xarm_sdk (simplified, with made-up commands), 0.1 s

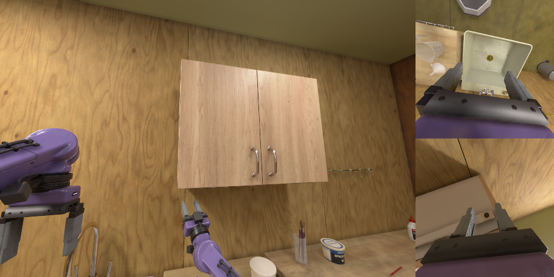R 787 -88 434, 85 19 50, -22 98 0, 47. L 519 246 453, 0 0 -100, 0 100 0, 94. Camera 134 -20 643, 97 -22 13, -23 -97 0
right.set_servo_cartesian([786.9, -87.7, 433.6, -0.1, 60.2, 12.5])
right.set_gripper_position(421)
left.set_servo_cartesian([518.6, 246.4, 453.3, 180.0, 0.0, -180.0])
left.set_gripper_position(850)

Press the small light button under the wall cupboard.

right.set_servo_cartesian([801.2, -84.7, 454.4, -0.1, 60.2, 12.5])
right.set_gripper_position(60)
left.set_servo_cartesian([518.5, 246.4, 453.4, 180.0, 0.0, -180.0])
